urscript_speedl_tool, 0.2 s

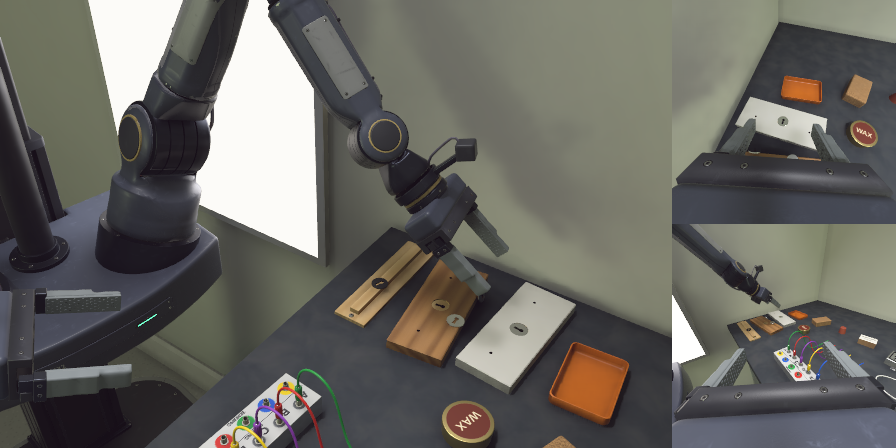R -227 483 486, 92 24 32, 34 -7 -94, 110. L 201 565 699, 67 66 -33, -45 0 -89, 80. Camera 675, 0 58 82, 100 1 0

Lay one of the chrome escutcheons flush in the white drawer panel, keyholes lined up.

speedl(in_tool([0.000, 0.000, 0.000, 0.00, 0.00, 0.00]), a=5) # right
rq_move(0) # right
speedl(in_tool([-0.001, 0.002, -0.009, 0.00, 0.00, 0.00]), a=5) # left
rq_move(70) # left
